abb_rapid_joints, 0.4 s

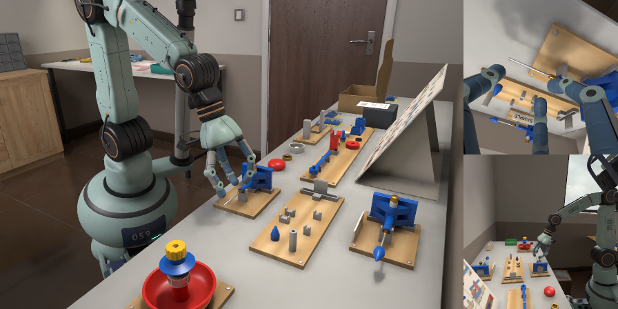R joints -17 -15 124 -1 36 -93, 400 121 856, 34 16 -93, -35 94 3, 46, tips 0 -57 146, 16 9 146, -16 9 146. Torso joints 23. Base. Camera 963 -250 1202, -78 50 -39, 55 84 -2
MoveAbsJ [-17.1,-15.4,123.8,-1.2,36.2,-93.2], vmax, fine, tool0;
g_MoveTo 46.1;
Set_thumb [0.0,-56.5,146.4];
Set_index [15.8,9.3,146.1];
Set_middle [-16.0,8.8,146.0];
Set_torso [23.3];
Set_base [0.0,0.0,0.0];

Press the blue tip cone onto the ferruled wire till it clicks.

MoveAbsJ [-15.2,-8.3,114.5,-3.0,36.9,-75.9], vmax, fine, tool0;
g_MoveTo 37.9;
Set_thumb [0.0,-40.2,146.7];
Set_index [17.0,9.5,146.3];
Set_middle [-16.7,10.2,146.3];
Set_base [0.1,0.0,0.0];
